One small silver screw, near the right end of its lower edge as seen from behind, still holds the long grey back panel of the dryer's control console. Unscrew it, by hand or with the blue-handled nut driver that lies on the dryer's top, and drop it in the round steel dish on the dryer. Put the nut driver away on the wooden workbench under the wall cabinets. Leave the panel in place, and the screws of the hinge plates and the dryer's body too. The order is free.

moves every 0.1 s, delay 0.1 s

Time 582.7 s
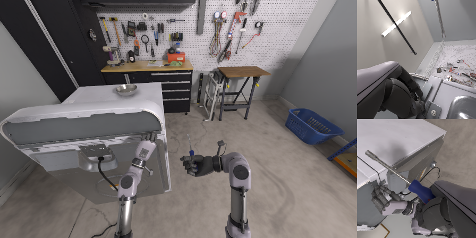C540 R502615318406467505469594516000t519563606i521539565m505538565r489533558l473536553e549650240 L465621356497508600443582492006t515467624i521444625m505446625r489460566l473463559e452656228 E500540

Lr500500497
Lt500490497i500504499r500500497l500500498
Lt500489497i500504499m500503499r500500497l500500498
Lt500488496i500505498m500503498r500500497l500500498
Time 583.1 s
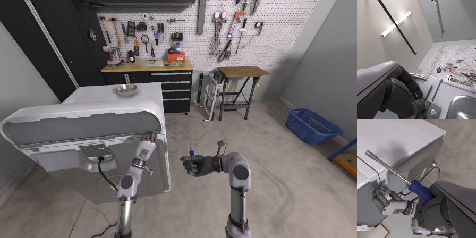C540 R502615318406467505469594516000t519563606i521539565m505538565r489533558l473536553e549650240 L465621356497508600443582492003t516465624i521445625m505448624r489460562l473463556e452656228 E500540

Lr500499497l500500498
Lr500499497l500499498
Ll500499498
Lm500502500r500499498l500499498
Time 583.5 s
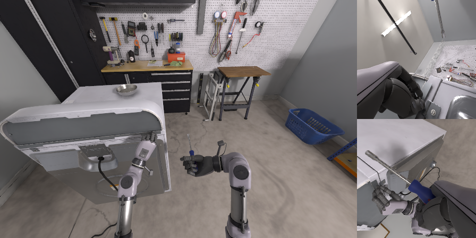C540 R502615318406467505469594516000t519563606i521539565m505538565r489533558l473536553e549650240 L465621356497508600443582492002t516465624i521446624m505449623r488459558l473462554e452656228 E500540

hold
Lr500499499l500499499
Lr500499499l500499499
Ll500499499
L500499500r500499500
L500499499l500499500
hold
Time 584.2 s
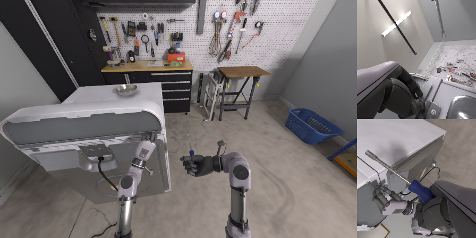C540 R502615318406467505469594516000t519563606i521539565m505538565r489533558l473536553e549650240 L465621356497508600443582492001t517465624i521446624m505451623r488457555l472460551e452656228 E500540

L500499499i500505499m500501500
hold
L500499498t500494498m500499500
Lt500498500i500503499m500498501
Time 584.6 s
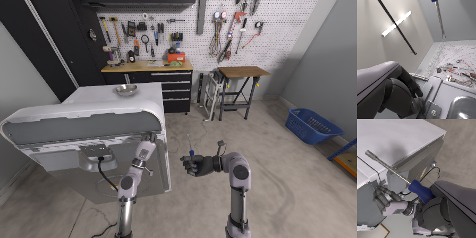C540 R502615318406467505469594516000t519563606i521539565m505538565r489533558l473536553e549650240 L465621356497508600443582492000t516460622i521446625m505452623r488457556l472460551e452656227 E500540

L500499500i500502499
Lr500501501l500501501
Lr500501502l500501502
Lr500501503
Ll500501502
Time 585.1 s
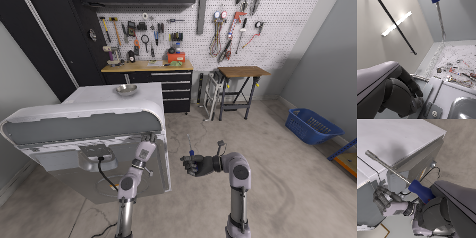C540 R502615318406467505469594516000t519563606i521539565m505538565r489533558l473536553e549650240 L465621355497508600443582492000t516460623i521447624m505450624r488458557l472460552e452656227 E500540

L500500499
L500500497r500501501
L501500496t499498499
L501500496t500497499m500501500
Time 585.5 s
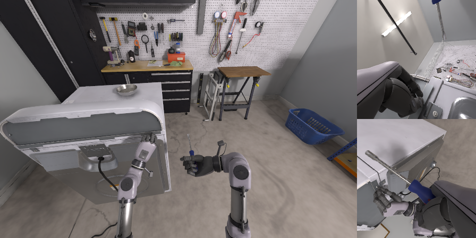C540 R502615318406467505469594516000t519563606i521539565m505538565r489533558l473536553e549650240 L465621354497508600443582492000t516459623i521447624m505450624r488458559l473461554e453656226 E500540

L501500497t499504502i500498501m500498502r500501505l500501504
Lt499501502i500501501m500500502r500501507l500501506
Lt500499501i500503501m500500501
Lt500495500i500503500r500500502
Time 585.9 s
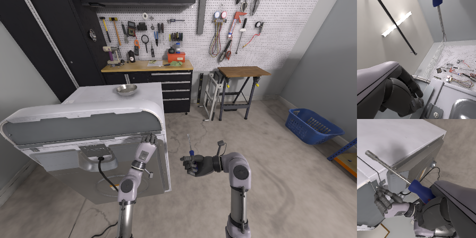C540 R502615318406467505469594516000t519563606i521539565m505538565r489533558l473536553e549650240 L465621353497508600443582492000t515461624i521446625m505449625r489460564l473462557e453657225 E500540

Lt500497499i500501499m500502499
Lt500501500i500495501m500503498
Lt500516502i502481503m500510487
Lt499532503i503466503m500513469
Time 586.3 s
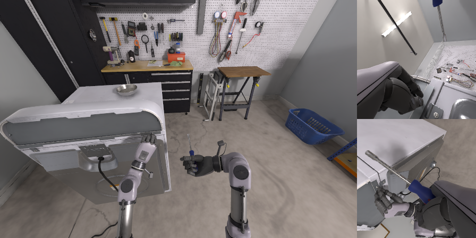C540 R502615318406467505469594516000t519563606i521539565m505538565r489533558l473536553e549650240 L465621353497508600443582492000t515460624i521447626m505450625r489460566l473462560e453657225 E500540

Lt500543500i503462500m500507461
Lt501534497i503468496m500496466
Lt501522496i502481496m500494482
hold
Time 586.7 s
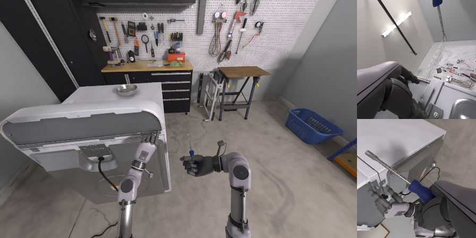C540 R502615318406467505469594516000t519563606i521539565m505538565r489533558l473536553e549650240 L465621353497508600443582492054t515502626i525404627m505461582r489460566l473462560e453657225 E500540

Lm500499498
hold
Lt500501500
hold
Lt500497501i500502501
Lt500492501i499507501
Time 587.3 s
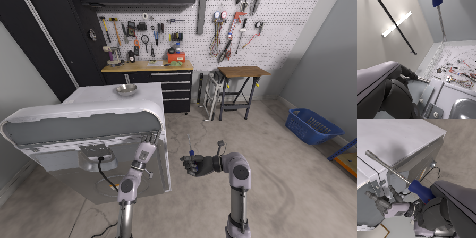C540 R502615318406467505469594516000t519563606i521539565m505538565r489533558l473536553e549650240 L465621353497508600443582492071t515512623i526395625m505457574r489460566l473462560e453657225 E500540

Lt500489501i499510501
Lt500489500i499510500
Lt500490496
Lt500489491i500506496
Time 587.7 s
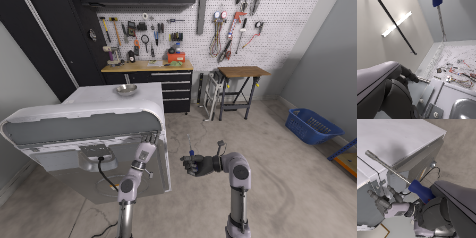C540 R502615318406467505469594516000t519563606i521539565m505538565r489533558l473536553e549650240 L465621353497508600443582492054t515501624i525407627m505457574r489460566l473462560e453657225 E500540

Lt500490487i499508492
Lt500490488i499509489
Lt500490493i500509488
Lt500490497i499509492
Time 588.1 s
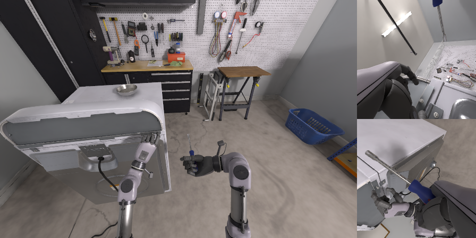C540 R502615318406467505469594516000t519563606i521539565m505538565r489533558l473536553e549650240 L465621353497508600443582492034t516486612i524418618m505457574r489460566l473462560e453657225 E500540

Lt500491499i499509496
Lt500495500i499510499
Lt500498500i500506500
Li500505500
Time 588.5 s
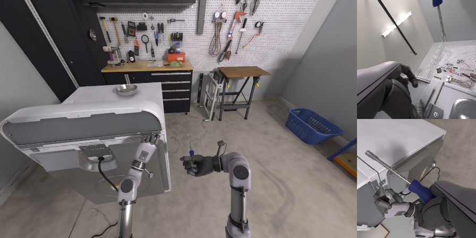C540 R502615318406467505469594516000t519563606i521539565m505538565r489533558l473536553e549650240 L465621353497508600443582492017t516475609i523430610m505457574r489460566l473462560e453657225 E500540

Li500504500
Lt500499500
Lt500497500
hold
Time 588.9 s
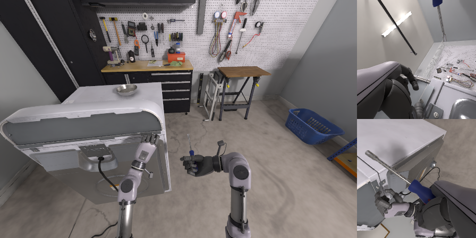C540 R502615318406467505469594516000t519563606i521539565m505538565r489533558l473536553e549650240 L465621353497508600443582492013t516475609i522436610m505457574r489460566l473462560e453657225 E500540

Lt500498499i500503499m500500499r500500499l500500499
L499500500i500501500m500499500r500500501l500501500
Li500501499r500500501
Lt500499500i500499500
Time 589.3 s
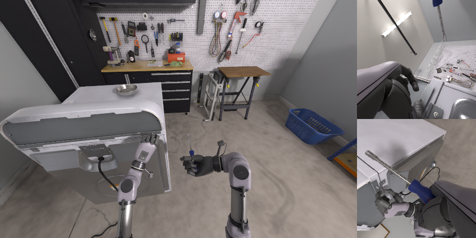C540 R502615318406467505469594516000t519563606i521539565m505538565r489533558l473536553e549650240 L465621353497508600443582492009t516472608i522438610m505456574r489460566l473463559e453657225 E500540

L500499501
Lm500501500r500500499l500499500
hold
L500500501
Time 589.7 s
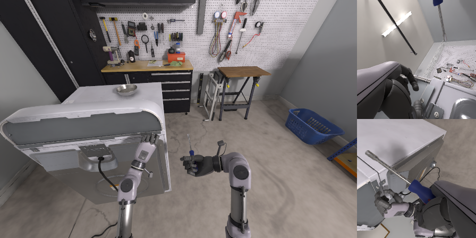C540 R502615318406467505469594516000t519563606i521539565m505538565r489533558l473536553e549650240 L465620354497508600443582492009t516471608i522437609m505457574r489460566l473462560e453657225 E500540

hold
L499499501
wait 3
L500499500
hold
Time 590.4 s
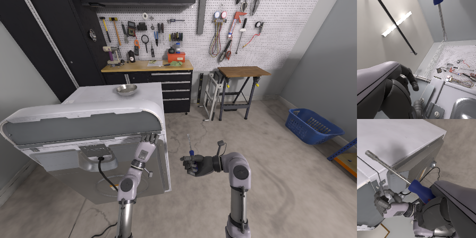C540 R502615318406467505469594516000t519563606i521539565m505538565r489533558l473536553e549650240 L465620354497508600443582492009t516471608i522437609m505457574r489460566l473462560e453656226 E500540

L499499501
hold
hold
hold
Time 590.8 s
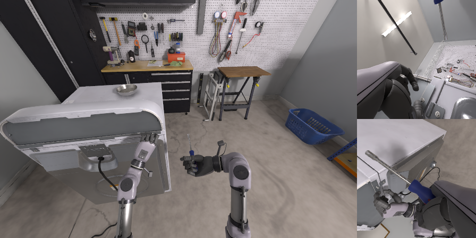C540 R502615318406467505469594516000t519563606i521539565m505538565r489533558l473536553e549650240 L465620354497508600443582492009t516471608i522437609m505457574r489460566l473462560e453656226 E500540

L500499501
hold
hold
hold
hold
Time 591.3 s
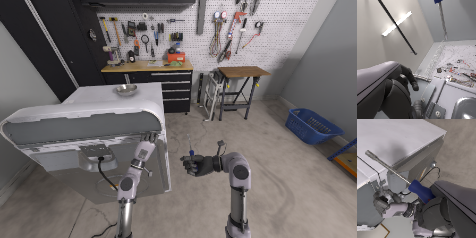C540 R502615318406467505469594516000t519563606i521539565m505538565r489533558l473536553e549650240 L464620354497508600443582492009t516471608i522437609m505457574r489460566l473462560e453656226 E500540

L500500502
L499500505
L499500508
L499500509
L499501509
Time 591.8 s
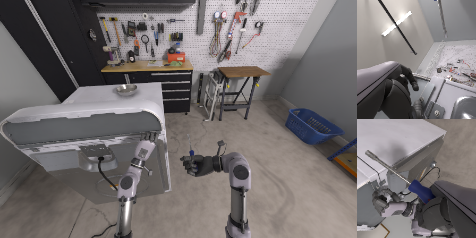C540 R502615318406467505469594516000t519563606i521539565m505538565r489533558l473536553e549650240 L464620356497508600443582492009t516471608i522437609m505457574r489460566l473462560e452656228 E500540

L499501508
L499500507
L499501506
L499500504
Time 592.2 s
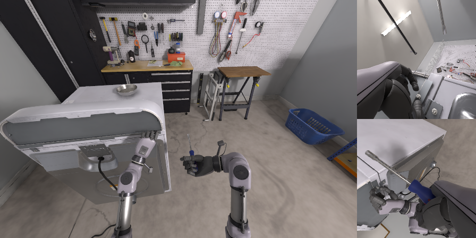C540 R502615318406467505469594516000t519563606i521539565m505538565r489533558l473536553e549650240 L464620360497508600443582492009t516471608i522437609m505457574r489460566l473462560e450655231 E500540

L500500503
L500500503
L500500503
hold
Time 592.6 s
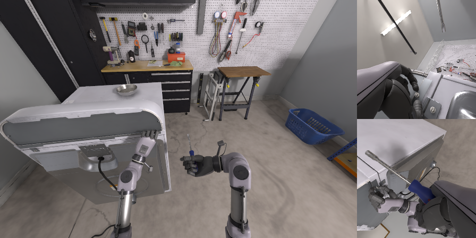C540 R502615318406467505469594516000t519563606i521539565m505538565r489533558l473536553e549650240 L464620361497508600443582492008t516471608i522437609m505457574r489460566l473462560e450654232 E500540

Lt499500501
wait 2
Lt500497501i500503500
Lt500496500i500505500
hold
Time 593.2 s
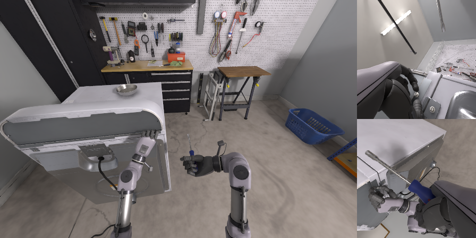C540 R502615318406467505469594516000t519563606i521539565m505538565r489533558l473536553e549650240 L464620361497508600443582492006t516469608i522439609m505457574r489460566l473462560e450654232 E500540

Lt500497500i500505500
Lt500498501i500504500
Lt500498501i500504500
Lt500497501i500499500
hold
Lt500501500i500501500
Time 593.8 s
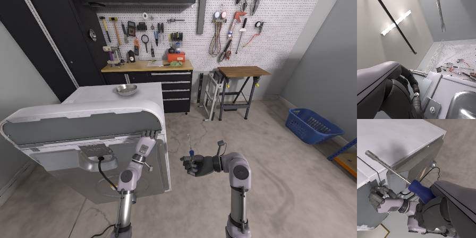C540 R502615318406467505469594516000t519563606i521539565m505538565r489533558l473536553e549650240 L464620361497508600443582492000t516464608i522443610m505457574r489460566l473462560e450654232 E500540

Lt500498498i499507497m500500499r500500499l500500499
Lt500493497i499511495m500500497r500500497l500500497
Lt501490496i499511494
Lm500500497r500500497l500500498
Lt502490496i499510494m500500497r500500497l500500498
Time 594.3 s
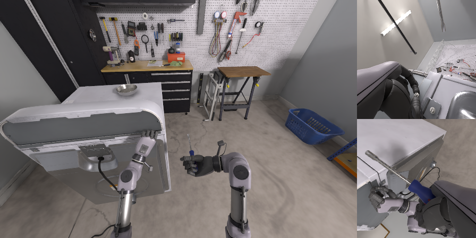C540 R502615318406467505469594516000t519563606i521539565m505538565r489533558l473536553e549650240 L464620361497508600443582492000t515463607i522446609m505457572r489460563l473462557e450654232 E500540

Lm500500497l500500498
Li499508496m500500497r500500497l500500498
Lt501493497i499507496m500500497l500500498
Lt500503503i500498503m500500506r500500506l500500505
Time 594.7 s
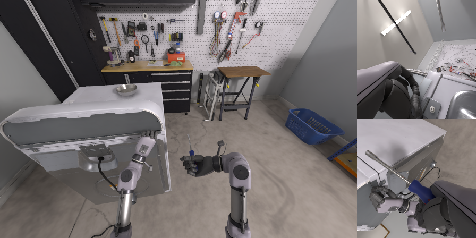C540 R502615318406467505469594516000t519563606i521539565m505538565r489533558l473536553e549650240 L464620361497508600443582492000t516459606i521450607m505457568r489460560l473462555e450654233 E500540

Lt500499502i500500502
Lt500498502i500500502
Lt500499501i500500501
Lt501497498i500505497m500500499r500500499l500500499
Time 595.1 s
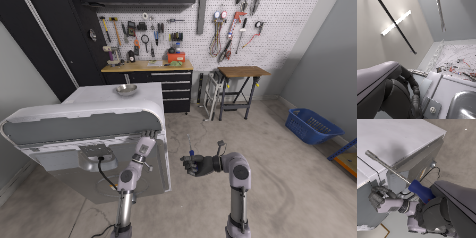C540 R502615318406467505469594516000t519563606i521539565m505538565r489533558l473536553e549650240 L464620361497508600443582492000t515459608i521449609m505457574r489460566l473462559e450654233 E500540

L500499501t501492496i499509495m500500497r500500497l500500497
Lt502490494i499511492
Li499511493m500500497r500500497l500500498
L500500501m500500497r500500497l500500498
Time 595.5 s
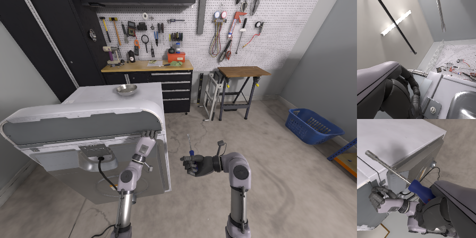C540 R502615318406467505469594516000t519563606i521539565m505538565r489533558l473536553e549650240 L464620361497508600443582492000t515459608i521450609m505457571r489460563l473462557e450654232 E500540

Lm500500497l500500498
Lm500500497r500500497l500500498
Lm500500497l500500498
Lm500500497r500499497l500499498
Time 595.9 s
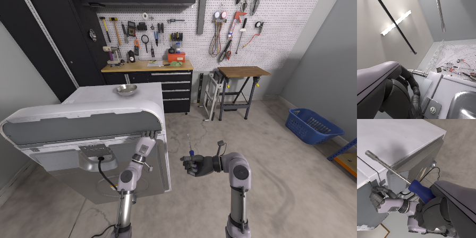C540 R502615318406467505469594516000t519563606i521539565m505538565r489533558l473536553e549650240 L464620361497508600443582492000t515459608i521450609m505457568r489460560l473462555e450654232 E500540

Lm500500497l500499498
Ll500499498
Lm500499498r500499499
Ll500499499
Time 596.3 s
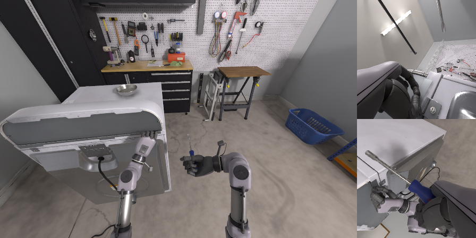C540 R502615318406467505469594516000t519563606i521539565m505538565r489533558l473536553e549650240 L464620361497508600443582492000t515459608i521450609m505457564r488459557l473461552e450654232 E500540

Lm500499499r500499499
Lr500499499l500499499
L500500500500500498500
L500500500500500497500
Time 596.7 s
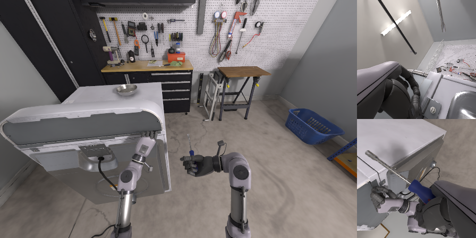C540 R502615318406467505469594516000t519563606i521539565m505538565r489533558l473536553e549650240 L464620361497508600443582492000t515459608i521450609m505455563r488457556l472460551e450654232 E500540

L500500499501500496500
L500500499501500496500
L500500498501500496500t502489494
L500500498501500496500
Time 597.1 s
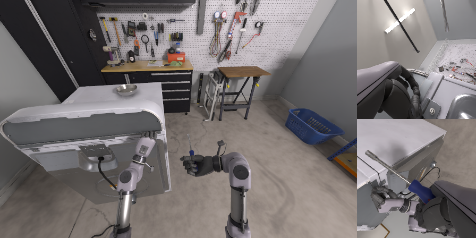C540 R502615318406467505469594516000t519563606i521539565m505538565r489533558l473536553e549650240 L464620361498507600448585493000t515459608i521450609m505455563r488457556l472460551e449654232 E500540

L500500499501500496500
L500500499500500496500
L500500499500500496500t502493496i500507495m500499498r500499498l500499499
L500500498501500496500t501498499i500503498
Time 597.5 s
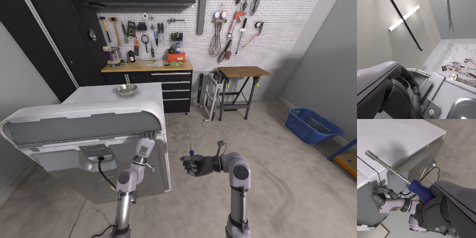C540 R502615318406467505469594516000t519563606i521539565m505538565r489533558l473536553e549650240 L464620360498506600453588493000t515459608i521450609m505455563r488457555l472460551e448655231 E500540

L500501498501500496500m500500501r500500501l500500501
L500500499501500496500t501499500i500502499m500501504r500501504l500502503
L500500499501500496500t501499499m500501505r500502505l500502503
L500500499500500496500m500501504l500501503
